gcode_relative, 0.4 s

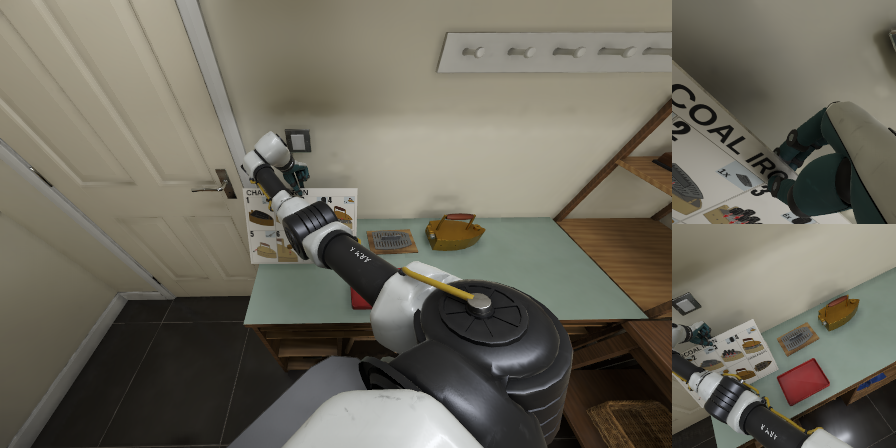R 636 -390 255, -32 -12 -94, 73 -67 -16, 0, tips 15 39 124, 23 51 125, 7 54 125, -10 43 56, -22 42 51. Base. Camera 54 -57 761, 52 -46 -72, -66 -75 0

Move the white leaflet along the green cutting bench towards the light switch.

G91 G1 X0.0 Y0.0 Z0.0 A0.0 B0.0 C0.0 S3.2
M100 (thumb) -3.4 -21.6 7.2
M100 (index) 3.2 14.4 5.0
M100 (middle) 0.8 10.7 3.9
